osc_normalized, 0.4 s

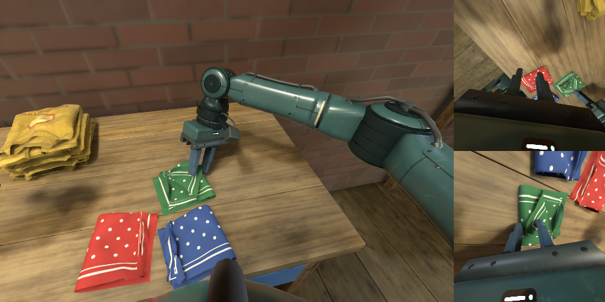R 458 69 857, -27 26 -93, -64 67 37, 30. L 281 348 1000, 7 -5 -100, 83 -55 9, 29. Base. Head 0 42. Camera 113 0 1226, 74 0 -67, 0 -100 0

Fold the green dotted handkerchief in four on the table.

[0.000, 0.000, 0.000, 0.000, 0.000, 0.000, 0.65, 0.000, 0.000, 0.000, 0.000, 0.000, 0.000, 0.48, 0.000, 0.000, 0.000, 0.000, 0.000]
